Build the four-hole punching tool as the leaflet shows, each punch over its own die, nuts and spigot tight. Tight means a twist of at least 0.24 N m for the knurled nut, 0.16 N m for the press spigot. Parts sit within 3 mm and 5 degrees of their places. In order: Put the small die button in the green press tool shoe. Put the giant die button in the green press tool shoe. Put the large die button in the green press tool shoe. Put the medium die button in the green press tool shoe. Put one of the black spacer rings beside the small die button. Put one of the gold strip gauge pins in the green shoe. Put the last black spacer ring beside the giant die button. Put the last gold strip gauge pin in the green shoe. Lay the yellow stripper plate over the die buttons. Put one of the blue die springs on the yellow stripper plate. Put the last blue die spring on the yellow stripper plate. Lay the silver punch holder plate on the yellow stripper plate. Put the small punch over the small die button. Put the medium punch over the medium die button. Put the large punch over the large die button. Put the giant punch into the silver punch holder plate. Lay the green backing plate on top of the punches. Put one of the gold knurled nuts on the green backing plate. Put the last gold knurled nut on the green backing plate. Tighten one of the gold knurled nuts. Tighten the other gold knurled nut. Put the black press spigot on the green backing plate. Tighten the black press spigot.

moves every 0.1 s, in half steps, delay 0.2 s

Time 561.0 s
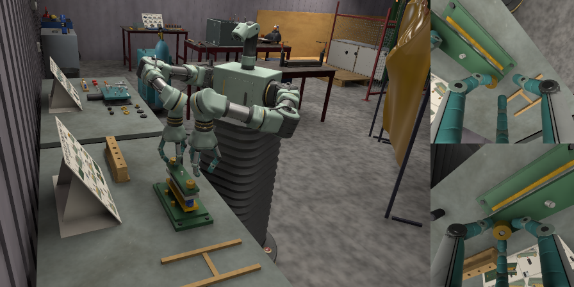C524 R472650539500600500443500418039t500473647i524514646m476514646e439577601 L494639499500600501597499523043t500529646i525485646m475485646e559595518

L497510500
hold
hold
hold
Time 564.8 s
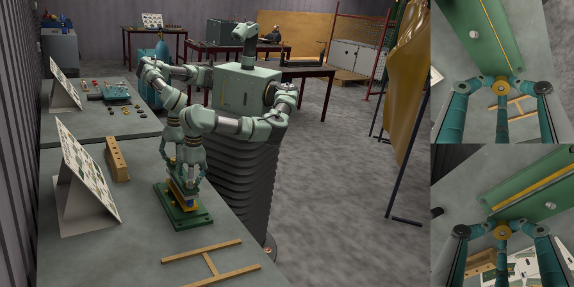C524 R472650539500600500443500418025t500479646i519511646m483509646e439577601 L491650498500600500587500549026t500520646i520488646m484491646e558602518

R502494504500634500500t500520491i478485486m522487486 L496496505500630500500t500483492i479513489m523512487
R502494504500642500500 L496498505500638500500t500482491i479515487m524511485
R502494504500644500500t500519491 L496498505500640500500
R502494504500644500500 L497498508500640500500i480515488m524510486
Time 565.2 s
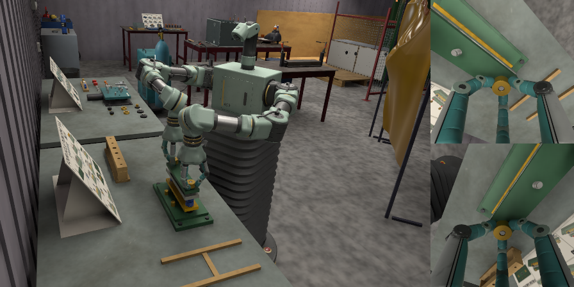C524 R472650540500600500404500472025t500480646i519510646m483510646e438580601 L491650498500600500599500485025t500520646i519487645m483493646e558599518

R502494504500644500500 L497498508500640500500
R502494504500644500500e498524496 L498498509500640500500
R500494503500642500500 L498498509502640501500
R500494503500642500500 L497498510502640501500
